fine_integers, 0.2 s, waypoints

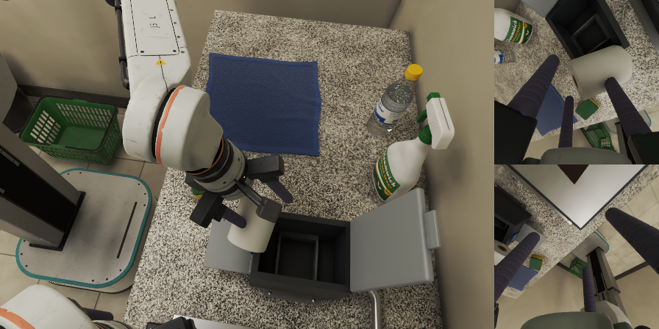R 608 -369 200, 0 0 -100, 0 -100 0, 116. L 729 -128 173, 43 7 -90, -36 -90 -24, 77. Camera 733 -330 677, -6 46 -88, 99 15 1
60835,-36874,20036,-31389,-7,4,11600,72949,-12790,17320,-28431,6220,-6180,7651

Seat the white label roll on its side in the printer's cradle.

60834,-36856,20036,-31397,-4,-3,11600,75717,-12962,16362,-30244,4919,-5712,6271
